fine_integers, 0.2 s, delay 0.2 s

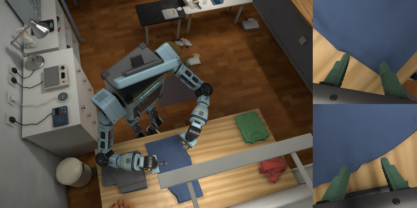R 419 -239 925, 15 22 -96, 84 -54 0, 56. L 447 -3 919, -1 -26 -97, -100 0 1, 54. Base. Camera 589 -416 2414, -31 30 -90, 70 71 -1
41884,-23906,92517,-26261,-14421,-3566,5632,44719,-302,91887,20850,-20775,2642,5365,0,0,0

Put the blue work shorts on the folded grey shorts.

41517,-23681,92468,-26020,-14771,-3521,5632,45333,210,91836,20697,-20973,2634,5365,6,10,-1
